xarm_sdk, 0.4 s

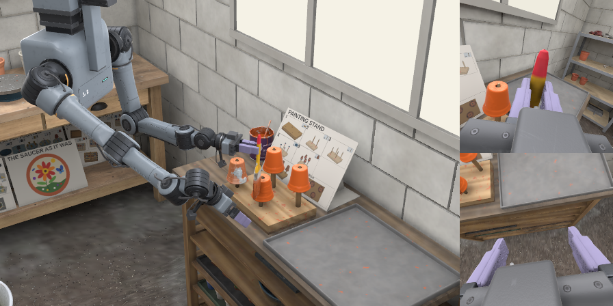R 734 -298 1177, 38 52 -76, 80 -59 0, 94. L 656 138 1171, 100 -1 -2, -1 -100 1, 20. Base. Camera 1303 -1848 2300, -31 82 -48, 94 35 -1
right.set_servo_cartesian([734.3, -297.9, 1176.7, 179.9, -40.2, 53.6])
right.set_gripper_position(850)
left.set_servo_cartesian([656.0, 137.6, 1171.3, 143.7, -88.6, 35.5])
left.set_gripper_position(182)
base.move(0.0, 0.0, 0.0)

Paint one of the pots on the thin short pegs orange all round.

right.set_servo_cartesian([734.4, -297.8, 1177.0, 179.9, -40.2, 53.6])
left.set_servo_cartesian([670.1, 115.3, 1155.4, 155.2, -89.0, 24.1])
left.set_gripper_position(1)
base.move(0.1, -0.1, 0.0)
